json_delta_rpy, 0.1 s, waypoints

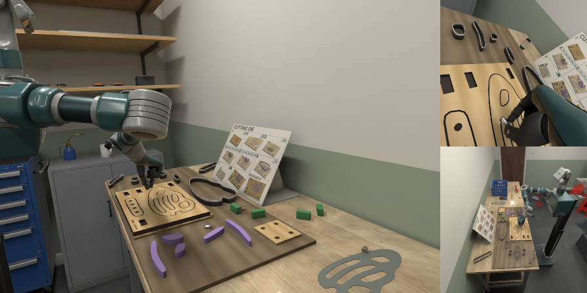R 413 20 93, 0 -2 -100, 82 57 -1, 0, tips 15 36 124, 16 56 125, 6 44 67, -10 42 59, -22 41 53. Base. Camera 197 -969 416, 46 87 -19, 88 -48 -5

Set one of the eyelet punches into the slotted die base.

{"arm": {"position": {"x": -6.8, "y": 28.4, "z": -0.6}, "rotation": {"roll": 0.1, "pitch": 0.0, "yaw": 8.8}, "thumb": {"thumb_x": 0.8, "thumb_y": 6.7, "thumb_z": -1.8}, "index": {"index_x": 0.9, "index_y": -6.0, "index_z": -1.9}, "middle": {"middle_x": -0.1, "middle_y": -0.2, "middle_z": 0.8}, "ring": {"ring_x": -0.3, "ring_y": 0.3, "ring_z": 0.6}, "little": {"little_x": 0.3, "little_y": 0.1, "little_z": 0.0}}, "base": {"forward": 0.2, "left": 0.0, "turn_left": 0.0}}
